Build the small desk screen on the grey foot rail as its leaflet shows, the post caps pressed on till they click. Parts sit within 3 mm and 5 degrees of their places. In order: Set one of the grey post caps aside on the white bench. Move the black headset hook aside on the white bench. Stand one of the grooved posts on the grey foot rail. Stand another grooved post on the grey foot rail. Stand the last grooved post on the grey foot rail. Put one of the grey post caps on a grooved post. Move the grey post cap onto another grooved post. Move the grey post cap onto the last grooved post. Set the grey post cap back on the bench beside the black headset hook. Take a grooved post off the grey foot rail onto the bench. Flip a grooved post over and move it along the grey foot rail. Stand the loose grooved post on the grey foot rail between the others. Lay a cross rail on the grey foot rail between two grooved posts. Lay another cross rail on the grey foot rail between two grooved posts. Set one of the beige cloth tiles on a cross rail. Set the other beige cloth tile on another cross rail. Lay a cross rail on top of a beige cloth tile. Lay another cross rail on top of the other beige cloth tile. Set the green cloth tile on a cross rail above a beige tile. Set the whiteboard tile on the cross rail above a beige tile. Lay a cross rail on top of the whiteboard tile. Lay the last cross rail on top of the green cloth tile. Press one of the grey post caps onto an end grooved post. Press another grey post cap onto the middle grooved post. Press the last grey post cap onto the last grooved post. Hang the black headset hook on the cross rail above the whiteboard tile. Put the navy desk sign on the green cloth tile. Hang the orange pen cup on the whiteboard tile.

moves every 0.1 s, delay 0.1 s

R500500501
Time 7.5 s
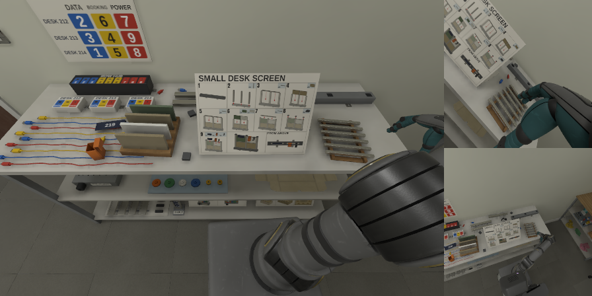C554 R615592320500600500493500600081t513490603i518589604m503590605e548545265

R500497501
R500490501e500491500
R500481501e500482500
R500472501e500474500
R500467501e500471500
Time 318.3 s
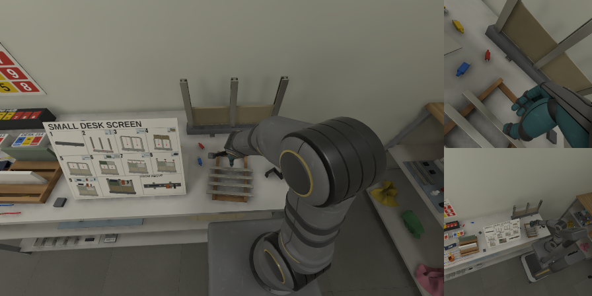C554 R512655347499599484507516599024t512521605i517557606m503557605e534547279

R500529495
R500529496
R500525496
R500520497e483507510
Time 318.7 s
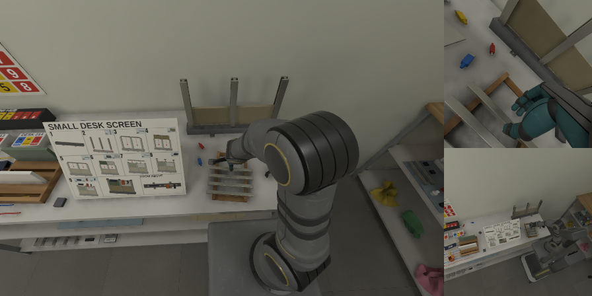C554 R512664346499599484507516598024t512521605i517557606m503557605e528550284

R501513498
hold
hold
Rt500504500i500495500m500497500
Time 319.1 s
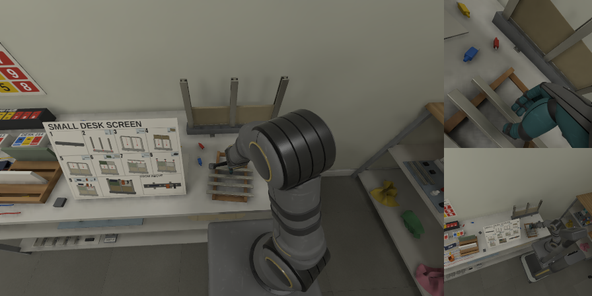C554 R512667345499599484507516598024t512521605i517557606m503557605e525551286

Rt500506500i500493500m500495500
Rt500506500i500493500m500495500
Rt500506500i500493500m500495500
Rt500506500i500493500m500495500
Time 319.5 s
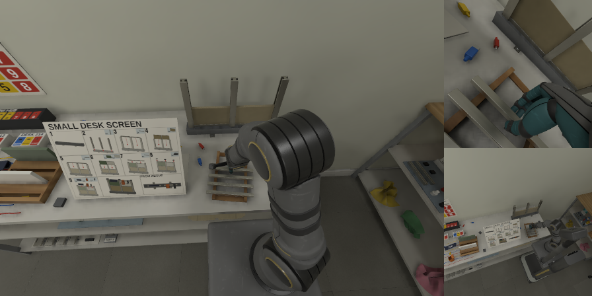C554 R512667345499599484507516598013t513526605i517551606m503553605e525551286

Rt500504500i500495500m500495500
Rt500501499i500498499m500494500
Rt501506498i500494498m500499499
Rt501511496i500492497m500499498
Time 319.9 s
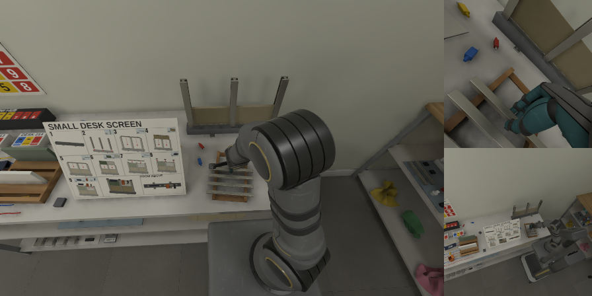C554 R512667345499599484507516598009t512526605i518548606m503548606e525551286

Rt501512497
hold
Rm500497499
hold
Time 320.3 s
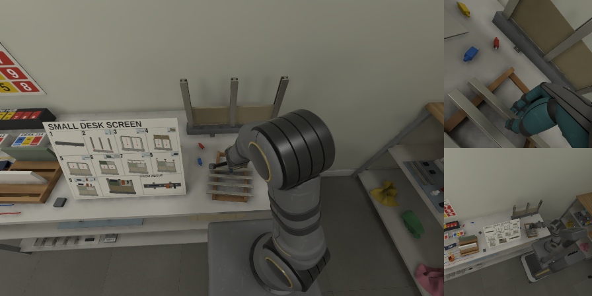C554 R512667345499599484507516598008t512528605i518548606m503550605e525551286

hold
R500487501
R501474502
R505462510502501501500
R510456520503501501500
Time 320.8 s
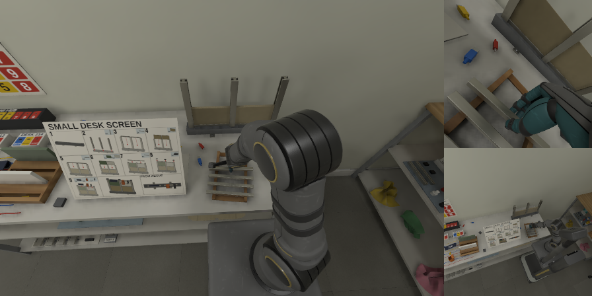C554 R512663346499599485507515599008t512528605i518548606m503550605e530549283

R514452532505502501500
R517449540507502501500
R519446544508501501500
R520443544508500502500
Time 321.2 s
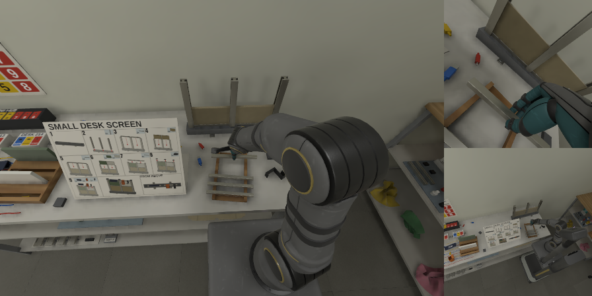C554 R516648355498599490509510599008t512528605i518548606m503550605e536547278

R520441544508499502500
R519440543509499502500
R519440542509498502500
R518439541509498503500
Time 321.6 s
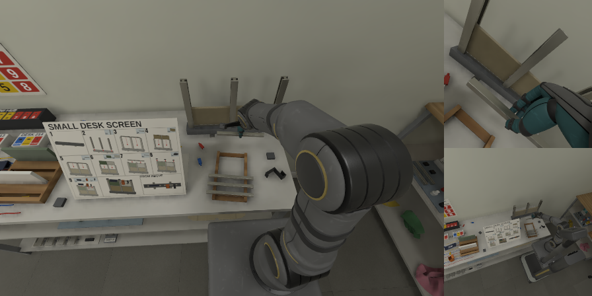C554 R521631369495600499509502600008t512528605i518548606m503550605e539546276

R518439541510498503500
R518439541510498503500
R519440541511497503500
R521442542512497503500
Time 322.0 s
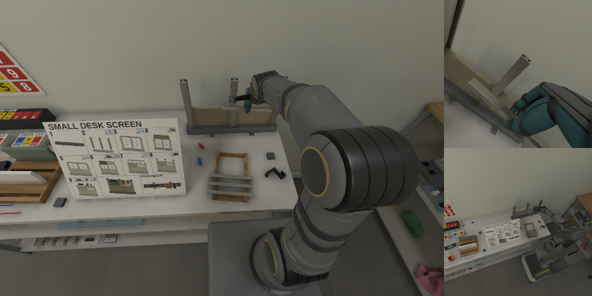C554 R526614380492599507507493600008t512528605i518548606m503550605e539546277

R522446545514497503500
R524453548515497502500
R523471546516498501500
R522488540515499499500
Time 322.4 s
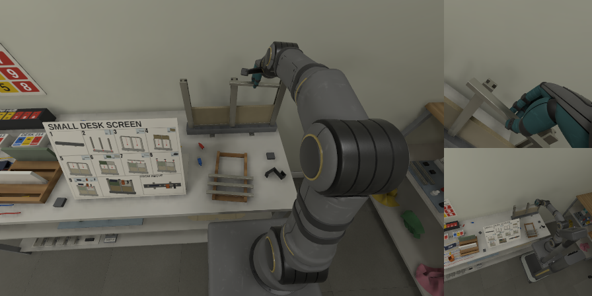C554 R533596396489597522504479598008t512528605i518548606m503550605e541548284

R516498528511500499500t502510497i499492497
hold
hold
hold
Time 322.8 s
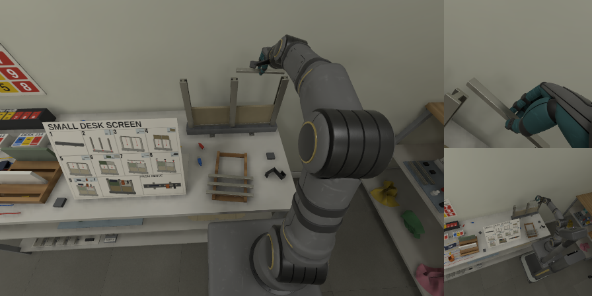C554 R538594405489594532503468595008t512528605i518548606m503550605e542549287

hold
hold
R500507500502501500500
R500513499503501500500
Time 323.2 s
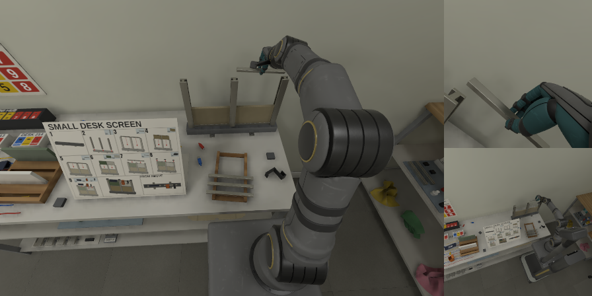C554 R538594405489594533503467594008t512528605i518548606m503549605e542549288

R500516499503501500500
R501515499
R503511500
R505507501501500499500
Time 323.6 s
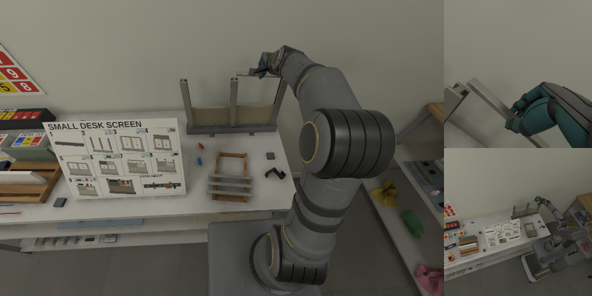C554 R538599405490593536504465593008t512528605i518548606m503549605e542549287

R505506501500500496500
R502507500500500494500
R499506497500500494500
R499504495500500495500
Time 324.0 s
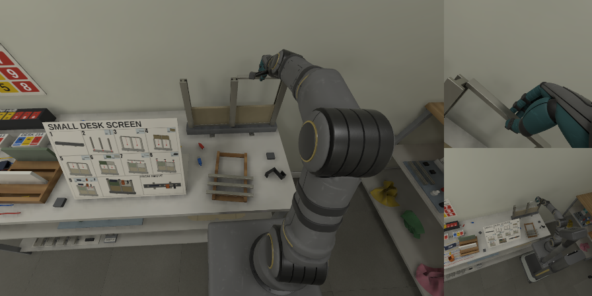C554 R539601405494593536502464593008t512528605i518548606m503549605e542549288

R499502495498500497500
R500501497494500498500
R499501500490500499500
R500501502486500499500
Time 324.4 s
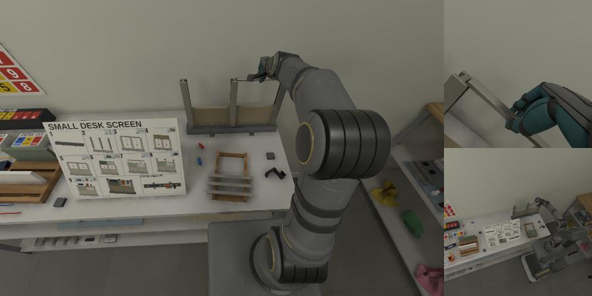C554 R538601404497595532502468595008t512528605i518548606m503549605e541549288

R500501503484500499500
R501501504483500499500
R500501504482500499500
R500501504482500499500
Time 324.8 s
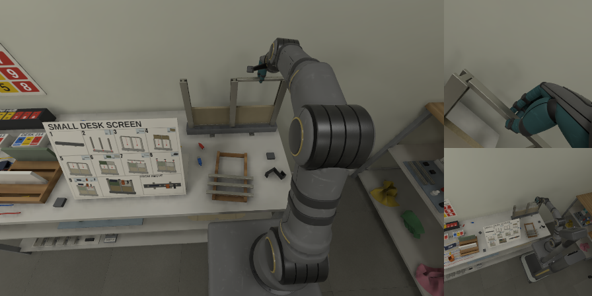C554 R538602404498599515501485599008t512528605i518548606m503549605e540552293

R500500504483500499500
R500500504484500500500
R500501504488500500500
R500503505492500500500
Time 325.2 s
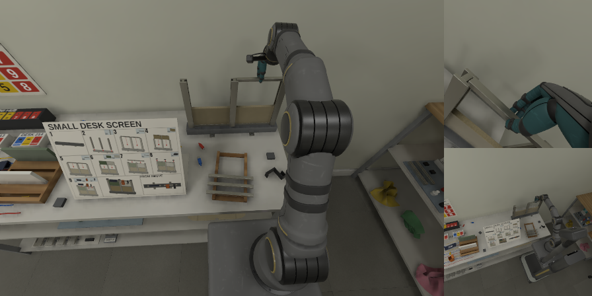C554 R538602405499600497501503600008t513528605i518548606m503549605e539557301

hold
R500502502498500500500
hold
hold
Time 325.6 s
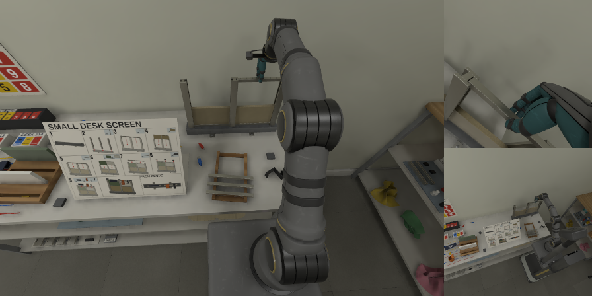C554 R538603406499600494501506600008t512528605i518548606m503549605e539559304

hold
R501507500
R502515500500500499500
R502522500
R502527500
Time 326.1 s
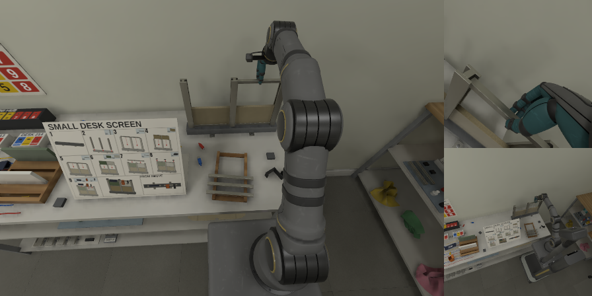C554 R538607406499600494501506600008t512528605i518548606m503549605e539559304

R502534500
R501541500
R501546500
R501548500
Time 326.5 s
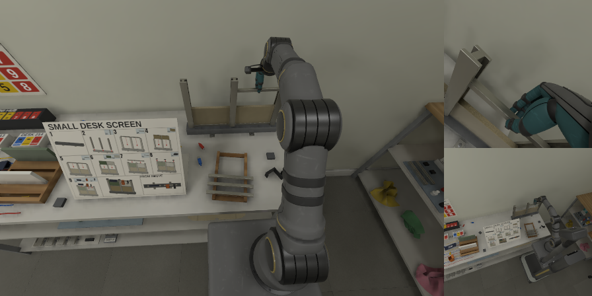C554 R538616406500600494501506600008t513528605i518548606m503549605e539559304

R501543500
R501536499
R500527499
R500519499t503510497
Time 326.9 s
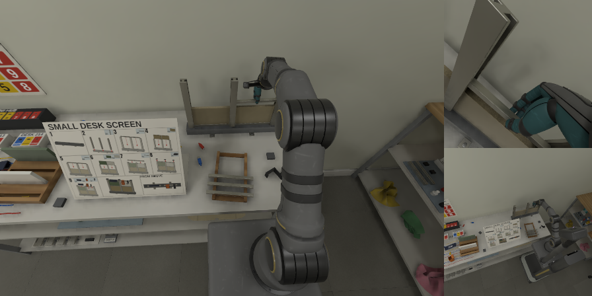C554 R539630406500600494501506600008t513528605i518548606m503549605e539561307

R500511500
R501506500499500500500
hold
hold
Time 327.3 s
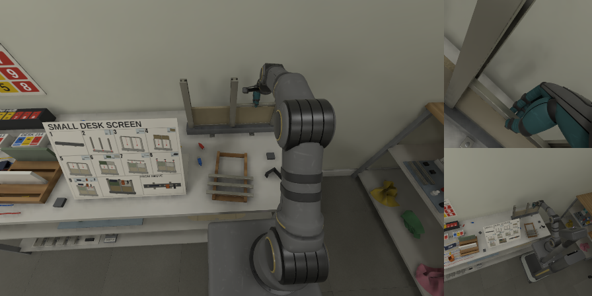C554 R538633406500600493501507600008t513528605i518548606m503549605e539562307

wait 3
Rt501507498i499494498
Rt500502500i500498500m500499500
Rt500499500i500501500m500501500
Rt500499500i500501500m500502500
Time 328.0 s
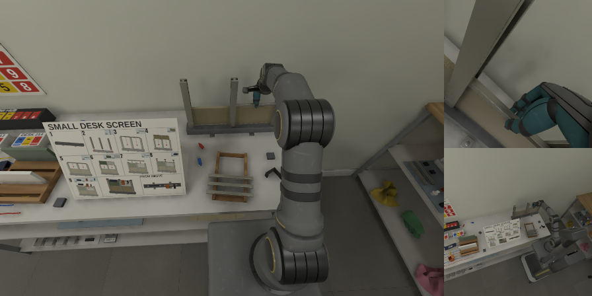C554 R539633406500600493501507600009t513527605i518549607m503550606e539562308

Rt500498500i500502500m500502500
Rt500498500i500502500m500503500
Rt500495500i500507499m500505500
Rt500495500i500508499m500506500
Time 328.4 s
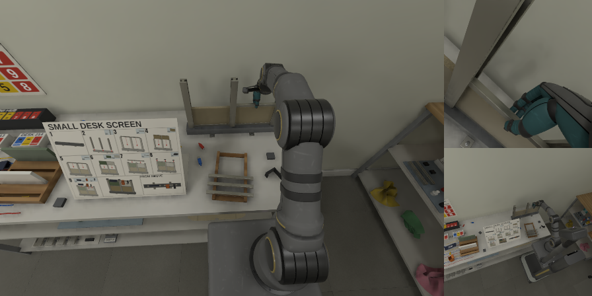C554 R539633406500600493501507600015t513524605i518552606m503553605e539562308

Rt500496499
Ri500503500
hold
hold
R500498500
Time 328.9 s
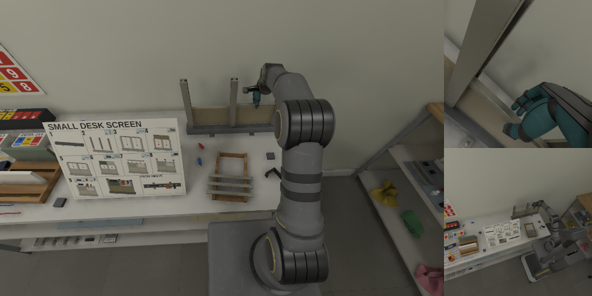C554 R539633406500600493501507600024t512521604i518558606m503558606e539562308

R500489501
R501478501
R504469500501500500500
R507466498502501500500
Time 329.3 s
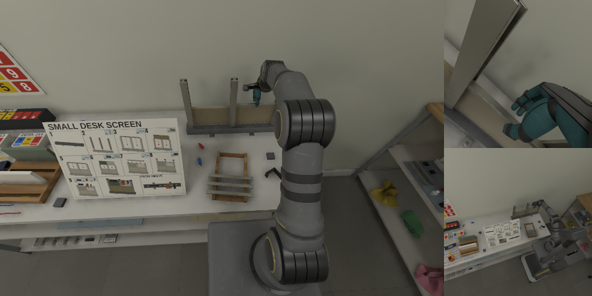C554 R539629406500600493501507600024t512521604i518558606m503558606e539561307

R505467500503501500500
R500473502504502500500
R497481504
hold
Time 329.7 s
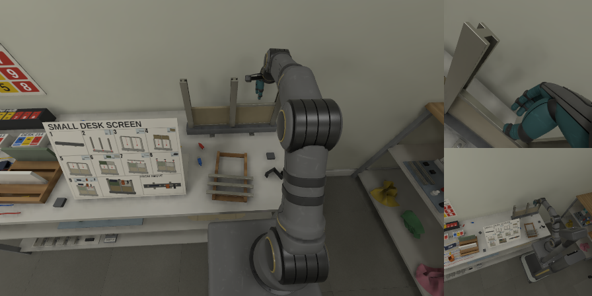C554 R539620406500600497503503600024t512521604i518558606m503558606e539559304

hold
hold
hold
hold
B494503500
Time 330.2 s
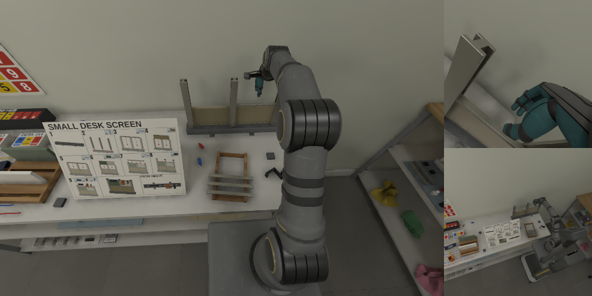C554 R539619407500600497503503600024t512521604i518558606m503558606e539559304

B484507500
B472513499
B462518499
B453522498
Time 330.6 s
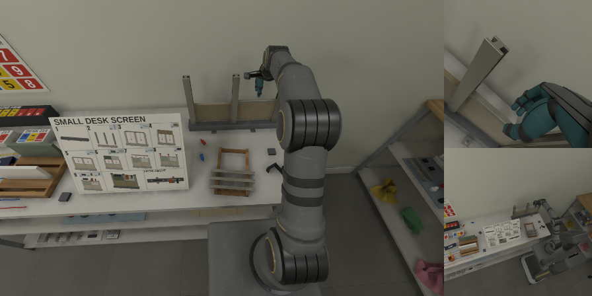C554 R539619406500600497503503600024t512521604i518558606m503558606e539559303

B447525498
B442527498
B439528498
B439528498
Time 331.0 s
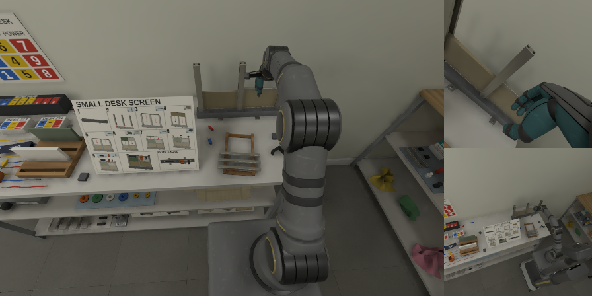C554 R539619406500600497503503600024t512521604i518558606m503558606e540559307

B441528498
B446525499
B453522499
B463518499
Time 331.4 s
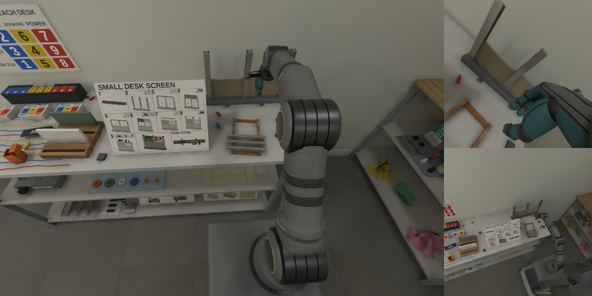C554 R539618407500600497503503600024t512521604i518558606m503558606e539559305

B473513499
B484507499
hold
hold
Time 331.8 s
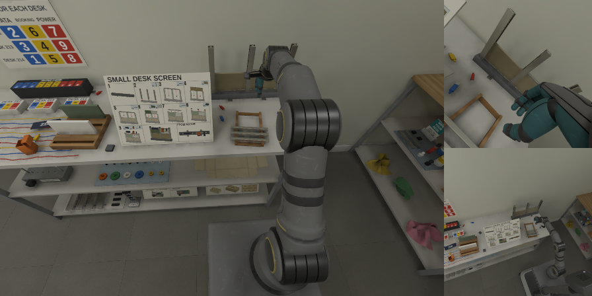C554 R539619407500600497503503600024t512521604i518558606m503558606e539559305

hold
hold
hold
R496512501501501500500
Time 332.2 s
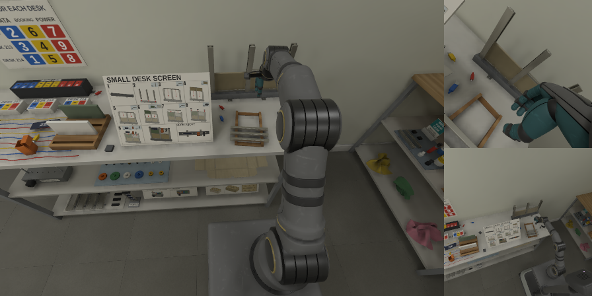C554 R539619407500600497503503600024t512521604i518558606m503558606e539559304

R491527502
R489546499502502500500
R490559494
R493567489
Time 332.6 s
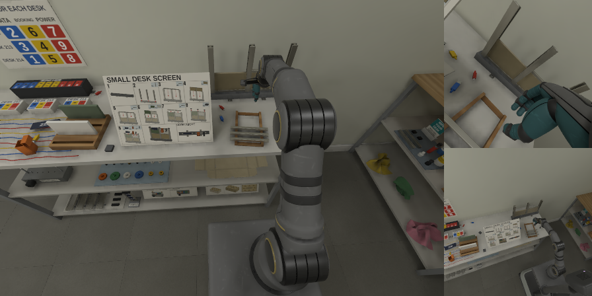C554 R536630406500600499505501600024t512521604i518558606m503558606e537560306

R496569486501501500500
R497562487
R498552488501501500500
R500534492
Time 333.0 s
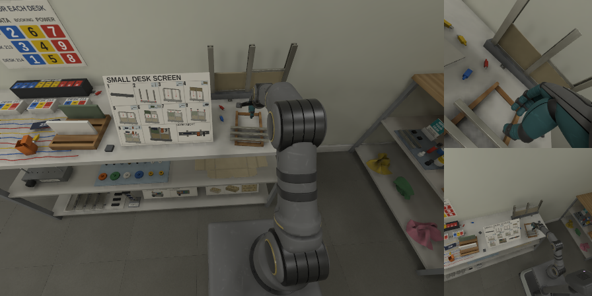C554 R535650403500600499505501600024t512521604i518558606m503558606e536563309

R500519495
hold
hold
hold
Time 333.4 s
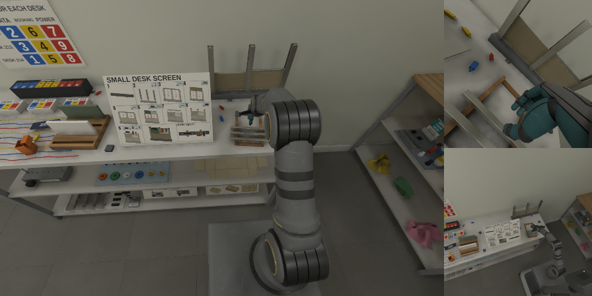C554 R535654401500600500506500600024t512521604i518558606m503558606e535564310

hold
R501510500
R501520500
R501528500
R501530500
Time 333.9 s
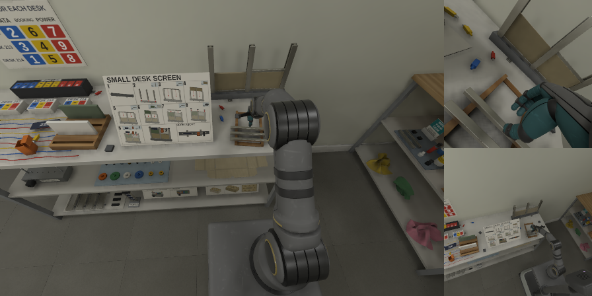C554 R535659401500600500506500600024t512521604i518558606m503558606e535566311

R501526500
R501520500
R500513500
hold
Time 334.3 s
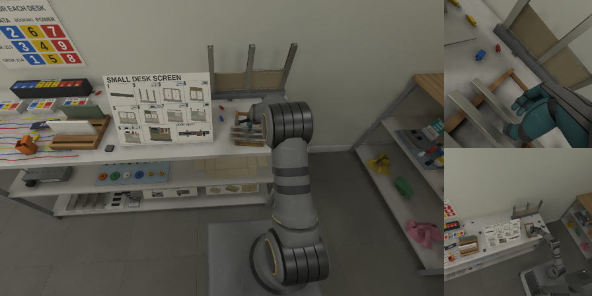C554 R535666401500600500506500600024t512521604i518558606m503558606e535570314

hold
Rt500502501i500496500m500496500
R501500500t500504501i500493500m500494500
Rt500505500
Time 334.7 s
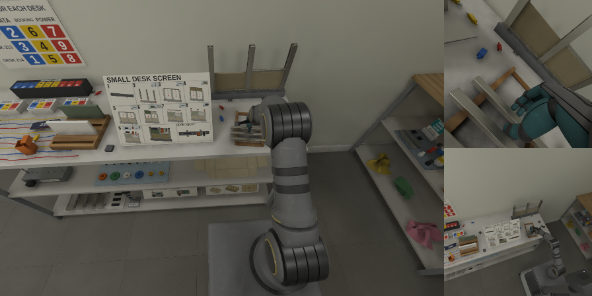C554 R535667401500600500506500600020t513522605i518555606m503555606e535570315

Rt500507500i500493500m500494500
Rt500507499i500493499m500494499
Ri500493500m500494500
Rt500501500i499497500
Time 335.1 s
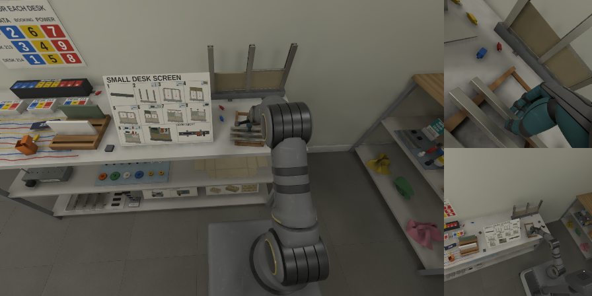C554 R535667401500600500506500600009t513527605i518548606m503549606e535570315

Rt501505498i499496498m500499499
Rt501509497i499495497m500499498
Rt501510497
Rt501510498i500494498m500497499
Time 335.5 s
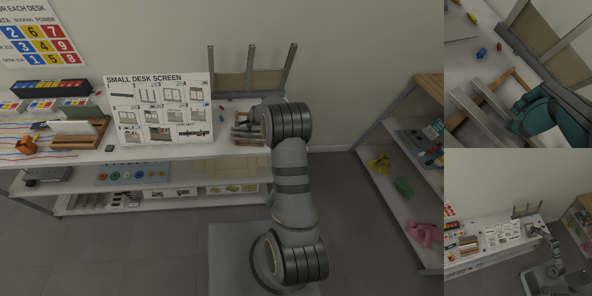C554 R535667401500600500506500600008t513528604i518548606m503549605e535570315

hold
hold
hold
hold
R500487500
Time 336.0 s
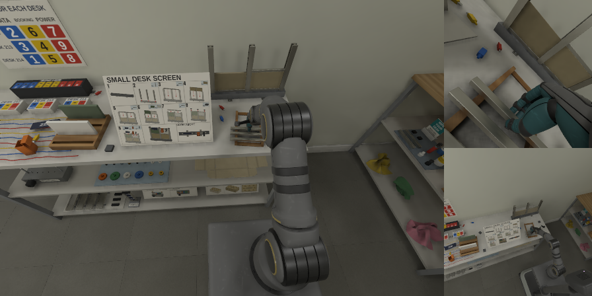C554 R535667401500600500506500600008t513528605i518548606m503549606e535570315

R500473500501500500500
R500459498502500500500
R500450495503499500500
R499441492504499501500
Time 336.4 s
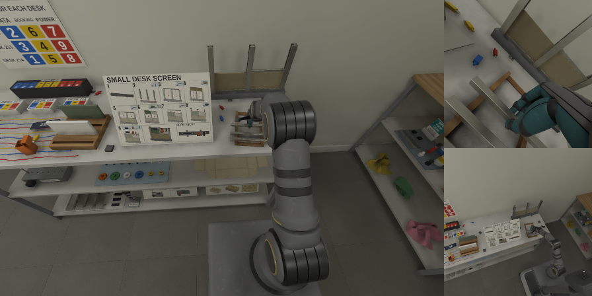C554 R535657401500600502506498600008t513528605i518548606m503549606e535565310

R498434490506498501500
R497430489507498501500
R496428489508498501500
R495427491508498502500
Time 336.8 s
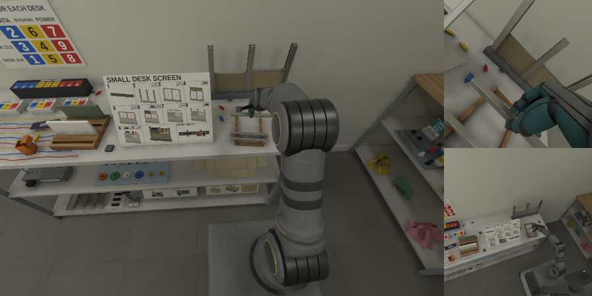C554 R534637398499600509504491600008t513528605i518548606m503549606e537555299

R494428493508498502500
R494436495507498502500
R495447497506498501500
R497465499504499501500
